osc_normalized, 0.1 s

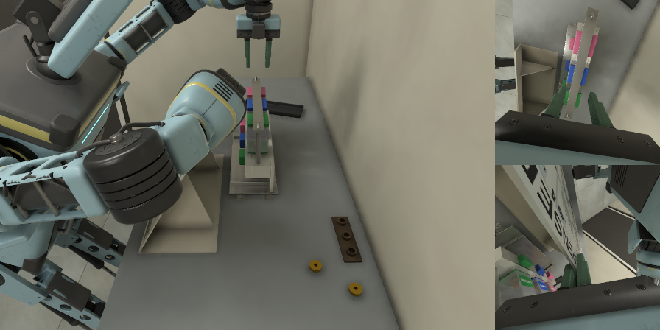R 376 73 246, -41 57 -71, -87 -1 50, 3. L 538 251 342, 0 0 -100, 100 0 0, 41. Base. Camera 511 -678 690, 0 80 -60, 100 0 0

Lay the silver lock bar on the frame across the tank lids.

[0.000, 0.000, -0.004, 0.000, 0.000, 0.000, 0.41, 0.000, 0.000, 0.000, 0.000, 0.000, 0.000, 0.25, 0.000, 0.000, 0.000]
